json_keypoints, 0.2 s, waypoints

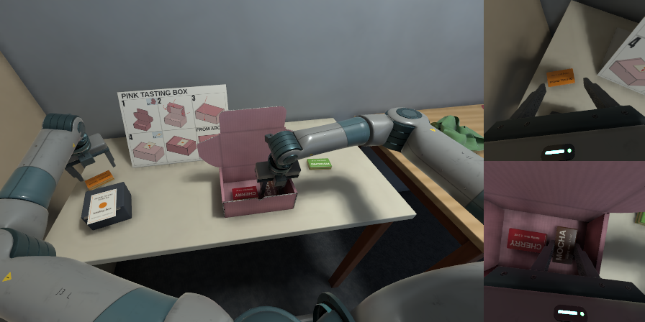R 550 108 25, 27 0 -96, 2 -100 0, 49. L 681 721 84, 36 22 -91, 54 -84 1, 97. Base. Camera 66 269 624, 73 -9 -68, -13 -99 -1
{"right": {"points": [516.8, 107.6, 140.4, 549.2, 142.4, 24.9, 550.3, 73.2, 25.1]}, "left": {"points": [637.8, 693.7, 193.0, 712.5, 671.4, 84.5, 648.6, 769.7, 83.7]}, "base": [0.0, 0.0, 0.000]}

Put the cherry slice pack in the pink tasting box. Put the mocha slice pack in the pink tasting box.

{"right": {"points": [516.8, 107.8, 140.8, 549.3, 140.2, 25.3, 549.7, 75.2, 25.4]}, "left": {"points": [644.6, 708.6, 188.6, 720.9, 688.8, 80.8, 655.1, 785.9, 80.2]}, "base": [0.1, -0.4, 0.000]}
